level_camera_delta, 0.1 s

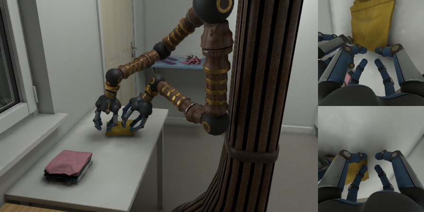R -292 656 1321, -25 97 5, -75 -23 62, 41, tips 0 -30 179, 30 0 179, 0 30 179, -30 0 179. L -166 654 1329, -55 83 0, 51 33 79, 40, tips 0 30 179, 30 0 179, 0 -30 179, -30 0 179. Base. Camera 1521, 0 38 92, 100 1 0

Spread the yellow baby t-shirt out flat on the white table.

R500509500501500500499i500500500m500500500r500500500 L500509499501500499500t500500499i500500500m500500500r499500499 B500500500
